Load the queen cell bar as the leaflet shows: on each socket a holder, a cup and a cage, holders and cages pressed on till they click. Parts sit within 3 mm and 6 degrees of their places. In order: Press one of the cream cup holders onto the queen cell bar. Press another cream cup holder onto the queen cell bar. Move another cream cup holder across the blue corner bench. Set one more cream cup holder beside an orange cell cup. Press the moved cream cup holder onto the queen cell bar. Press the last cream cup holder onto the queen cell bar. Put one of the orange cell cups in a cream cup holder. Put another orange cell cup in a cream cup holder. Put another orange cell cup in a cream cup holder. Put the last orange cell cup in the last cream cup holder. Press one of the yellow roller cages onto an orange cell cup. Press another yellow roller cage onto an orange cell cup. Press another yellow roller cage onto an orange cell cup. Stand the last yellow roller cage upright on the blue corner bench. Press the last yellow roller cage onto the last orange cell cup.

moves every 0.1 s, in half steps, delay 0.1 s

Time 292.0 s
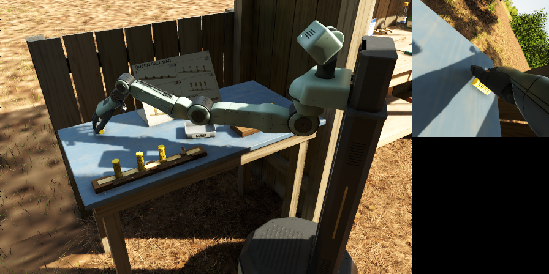C532 R386694588507595531400508499009t584605604i537629644m507637653r477628645e492659554

R518494505502500493500
R520496506502500490500
R518494505502500490500
R520494503503500492500
R518494505502500493500
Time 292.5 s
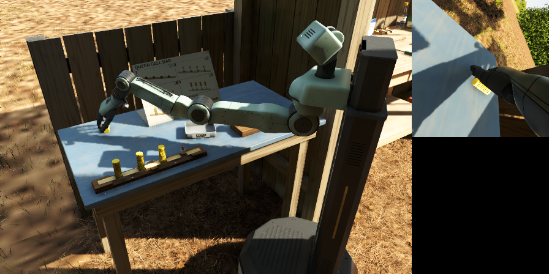C532 R391693589514593533401515499009t584605604i537629644m507637653r477628645e492659555

R518496505502500493500
R518496505503500492500
R517498503502500493500
R513496502500500494500
R507498502
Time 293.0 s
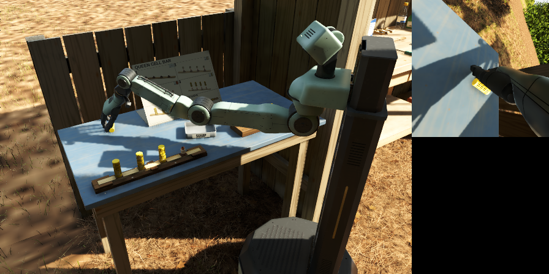C532 R396692590520592534402521499009t584605604i537629644m507637653r477628645e492660555

hold
hold
R500500500
hold
hold
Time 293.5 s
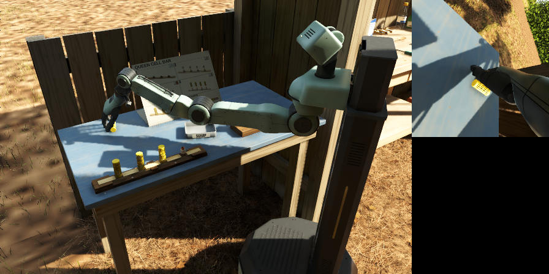C532 R396691590520592534402522499009t584605604i537629644m507637653r477628645e492660555

hold
R500496500
R500488500
R500480500e499478499
R500472500e500470500
R500464500e499464499
